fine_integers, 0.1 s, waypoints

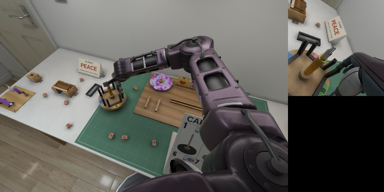R 575 -108 906, -5 -1 -100, 100 4 -5, 52, tips 12 -5 105, 13 80 106, 5 38 53, -8 36 47, -19 36 43. Base. Head -26 54. Camera 118 -34 1429, 53 -26 -81, -44 -90 0
57493,-10820,90601,-21496,-22483,680,5175,1233,-536,10476,1309,8038,10643,541,3761,5276,-830,3642,4701,-1851,3560,4256,0,0,0,-4507,9401

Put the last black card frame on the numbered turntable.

57445,-10851,90337,-21503,-22514,835,3682,1232,518,10707,1339,6957,10808,539,3763,5267,-840,3617,4779,-1824,3565,4244,-10,-11,-4,-4487,9395
